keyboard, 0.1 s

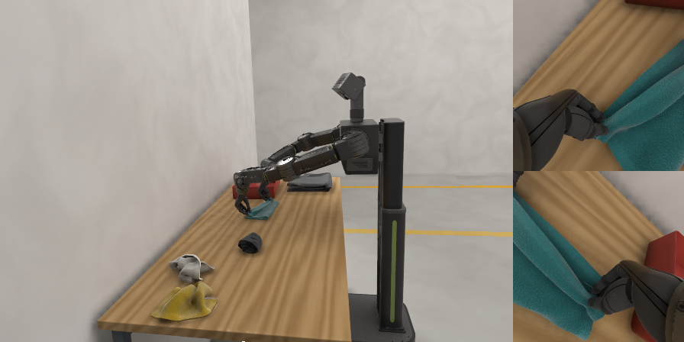R 28 643 2068, 41 90 -15, -85 44 30, 0, tips 13 31 105, 19 43 106, 3 42 105, -11 39 102, -24 40 92. L -78 639 1867, 49 86 -9, 76 -48 -44, 0, tips 13 -33 106, 19 -45 106, 4 -43 107, -10 -39 102, -23 -40 92. Base. Camera 676, -1 22 98, 100 6 0

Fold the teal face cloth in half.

R> a1 f1 L> a1 f2 w1
